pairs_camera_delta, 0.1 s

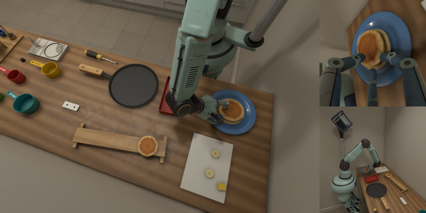R 258 14 707, 77 11 62, -60 43 67, 34, tips 0 -26 147, 22 12 147, -21 12 147. Base. Camera 723, -4 -40 -92

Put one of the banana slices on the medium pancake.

position x=-12 y=-4 z=-27 rotation rx=+0.0 ry=-1.3 rz=+0.6 grip=+1 thumb thumb_x=+0 thumb_y=+0 thumb_z=+0 index index_x=+0 index_y=+0 index_z=-1 middle middle_x=-1 middle_y=+1 middle_z=+0 | base forward=+0 left=+0 turn_left=+0.0
